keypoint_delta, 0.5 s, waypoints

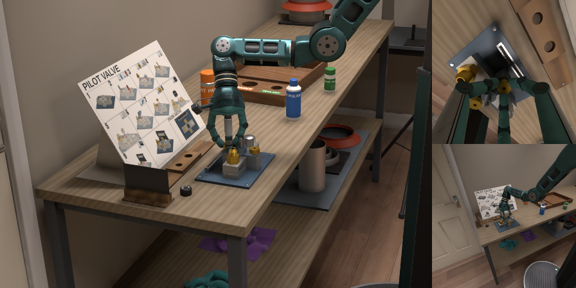R 7 717 1625, 0 100 0, -3 0 100, 21, tips 0 -19 151, 16 9 152, -16 9 152. Base. Camera 1636, -1 40 91, 100 3 0

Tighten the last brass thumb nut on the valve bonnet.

R500500500504499495497500503t500499500i502501500m499501500 B500500500
